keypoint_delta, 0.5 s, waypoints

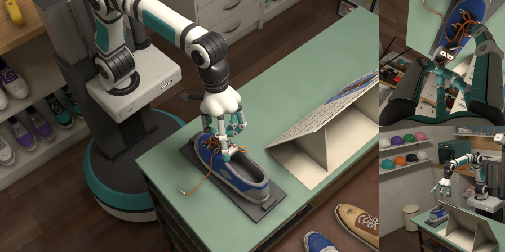R 25 912 615, 14 94 -32, 96 -6 27, 0, tips 0 -6 135, 89 -29 145, 4 4 136, -7 4 134, -89 -29 145. Base. Camera 1114, -7 81 58, 100 8 0

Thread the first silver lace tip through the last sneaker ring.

R503498508t500511490i500500500m492491492r508494493l500500500 B500500500
